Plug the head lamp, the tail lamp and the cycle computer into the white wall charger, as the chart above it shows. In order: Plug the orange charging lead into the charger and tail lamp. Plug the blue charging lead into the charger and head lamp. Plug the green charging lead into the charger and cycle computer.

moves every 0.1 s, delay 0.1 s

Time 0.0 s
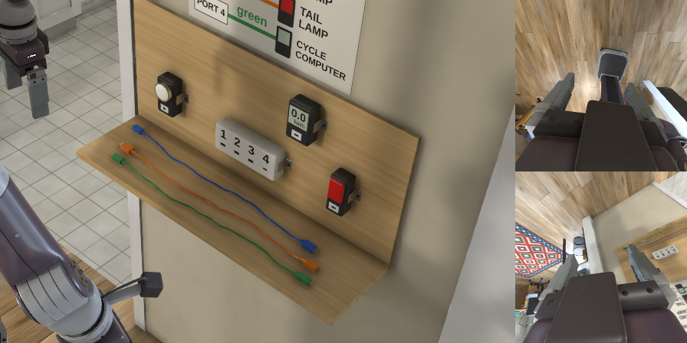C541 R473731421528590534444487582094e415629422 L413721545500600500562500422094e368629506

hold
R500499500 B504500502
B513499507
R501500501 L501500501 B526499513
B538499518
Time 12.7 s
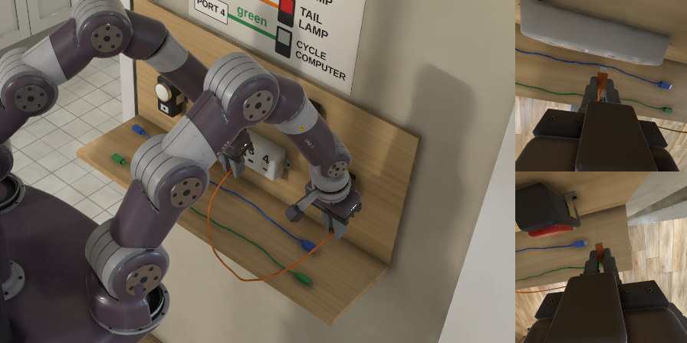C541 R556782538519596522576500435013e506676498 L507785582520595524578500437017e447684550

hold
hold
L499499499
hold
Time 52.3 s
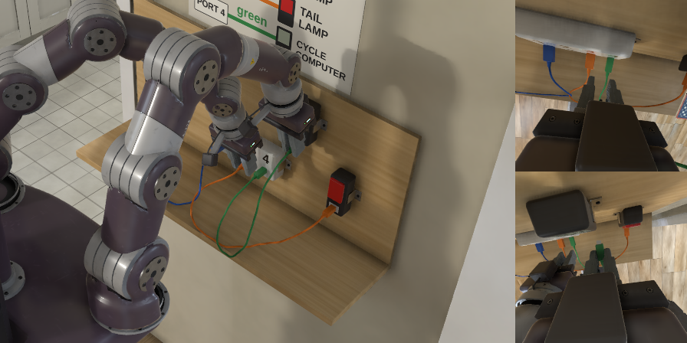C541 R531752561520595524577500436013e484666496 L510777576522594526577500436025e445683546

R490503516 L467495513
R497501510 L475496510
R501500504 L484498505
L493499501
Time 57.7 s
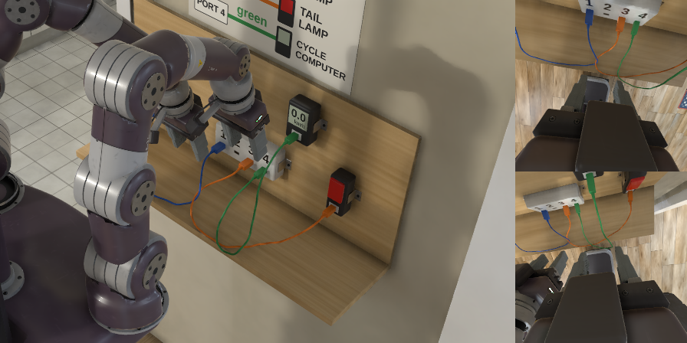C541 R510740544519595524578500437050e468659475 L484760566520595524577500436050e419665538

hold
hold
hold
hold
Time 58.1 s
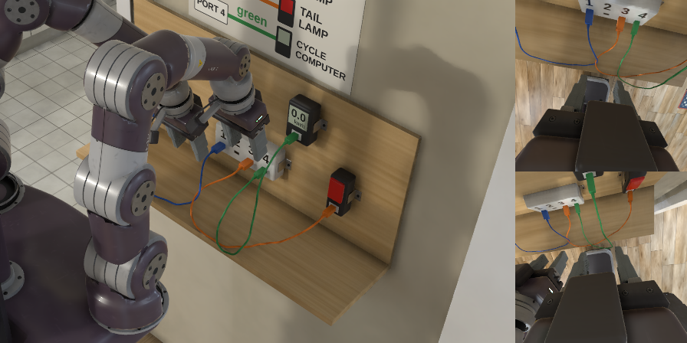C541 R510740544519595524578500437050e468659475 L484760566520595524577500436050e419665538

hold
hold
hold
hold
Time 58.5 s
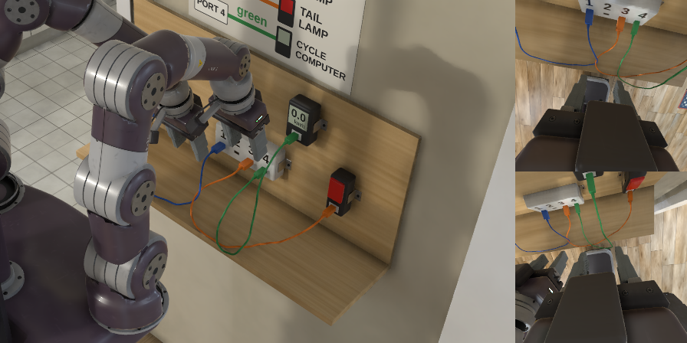C541 R510740544519595524578500437050e468659475 L484760566520595524577500436050e419665538

done
